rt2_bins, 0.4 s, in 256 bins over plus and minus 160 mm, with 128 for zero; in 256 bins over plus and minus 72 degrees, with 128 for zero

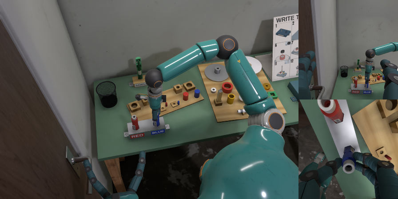R 483 -60 119, 1 1 -100, 58 -81 0, 19, tips 0 -19 145, 12 17 146, -12 17 147. L 317 295 428, 77 -63 11, -63 -78 -3, 126, tips 0 75 145, 12 -74 147, -12 -74 147. Base. Camera 11 456 1068, 45 -46 -77, -76 -65 -6

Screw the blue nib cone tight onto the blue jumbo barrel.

0 129 127 128 127 129 50 248 128 128 128 128 128 128 128 128 128 128 128 128 128 128 128 0 128 128 128 128 128 128 128 128 128 128 128 128
